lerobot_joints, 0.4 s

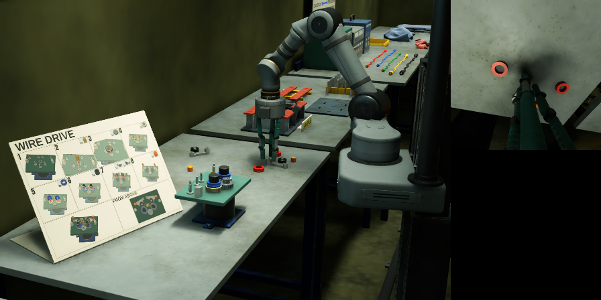R joints 84 -64 26 113 -13 48 -83, 388 -275 36, -1 0 -100, 77 -63 -1, 29. Torso joints 716. Base. Camera 181 1736 699, 17 -94 -31, -98 -18 1
{"j1.pos": 84.3, "j2.pos": -63.9, "j3.pos": 26.2, "j4.pos": 113.3, "j5.pos": -13.1, "j6.pos": 47.8, "j7.pos": -83.1, "grip.pos": 23, "t1.pos": 716.0, "forward.pos": 0.0, "left.pos": 0.0, "turn_left.pos": 0.0}

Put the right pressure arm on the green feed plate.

{"j1.pos": 84.5, "j2.pos": -64.1, "j3.pos": 27.6, "j4.pos": 113.8, "j5.pos": -12.4, "j6.pos": 45.4, "j7.pos": -82.2, "grip.pos": 19, "t1.pos": 716.0, "forward.pos": 0.0, "left.pos": -0.1, "turn_left.pos": 0.0}
